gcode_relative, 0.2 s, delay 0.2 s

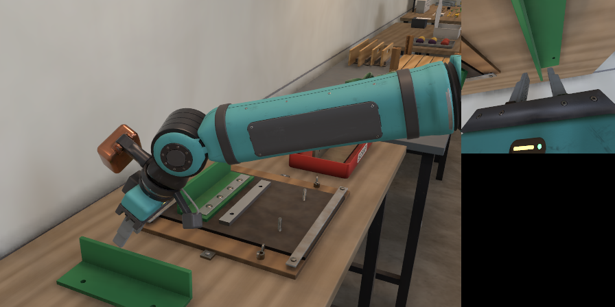R 696 214 944, 52 9 -85, -16 99 0, 38. Camera 149 714 1402, 51 -76 -39, -83 -56 1

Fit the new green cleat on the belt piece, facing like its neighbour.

G91 G1 X-0.5 Y-1.1 Z-14.2 A0.0 B0.1 C-0.7 S37.8
